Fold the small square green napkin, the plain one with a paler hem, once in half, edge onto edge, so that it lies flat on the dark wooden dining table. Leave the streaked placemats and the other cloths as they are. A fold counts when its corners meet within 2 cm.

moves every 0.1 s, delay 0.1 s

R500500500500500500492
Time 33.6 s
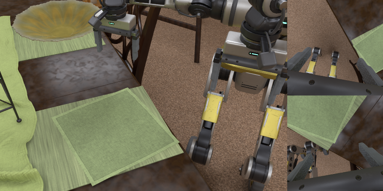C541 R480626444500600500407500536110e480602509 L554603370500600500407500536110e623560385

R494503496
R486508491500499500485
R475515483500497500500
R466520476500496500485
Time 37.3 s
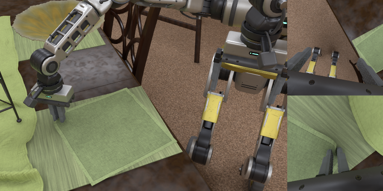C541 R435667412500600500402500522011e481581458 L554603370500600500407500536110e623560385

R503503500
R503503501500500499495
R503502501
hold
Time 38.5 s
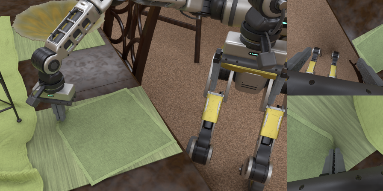C541 R436666412500600500402500519002e481579460 L553603370500600500407500536110e623560385

R513476507500483500500
R516479509500482500500
R518482510500482500500e503482520
R519485510501482500500
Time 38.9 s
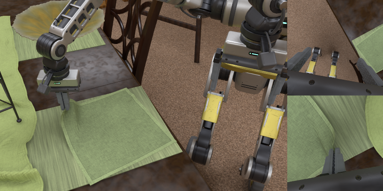C541 R442655415500600500400500494002e482571468 L554603370500600500407500536110e623560385

R520488511501482500500
R521490512500482499500
R521492512500482499500
R521493512501482500500
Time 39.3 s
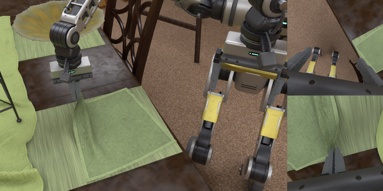C541 R451650420500600500406500467002e483566478 L554603370500600500407500536110e623560385

R521495513501482500500
R521497513500482500500e503495520
R521499513500482500500
R520500513500482499500
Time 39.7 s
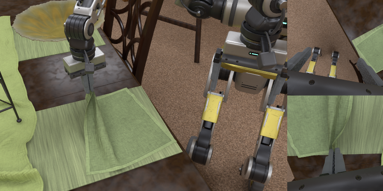C541 R460647425500600500418500443002e484564487 L553603370500600500407500536110e623560385

R516501511500485499500
R511501508500490500500
R506501504501495500500
hold
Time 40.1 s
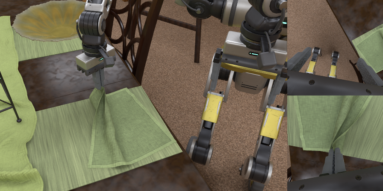C541 R467647430500600500432500426002e485564494 L554603370500600500407500536110e623560385

hold
hold
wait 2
R501500500500499500500
R504501503500495500500
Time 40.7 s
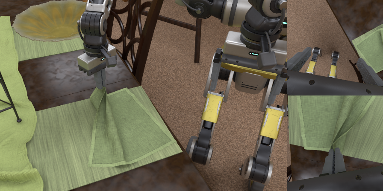C541 R467648430500600500433501425002e484564494 L554603370500600500407500536110e623560385

R508503507500491500500
R511505509500488500500
R513506510500486500500e502500511
R513508511500484500500e502500510
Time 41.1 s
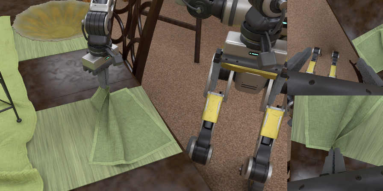C541 R470649432500600500443500418002e485565497 L554603370500600500407500536110e623560385

R512510511500484500500e501503509
R512512510500485500500e501503508
R511514510500485500500e500503506
R510518509500487500500
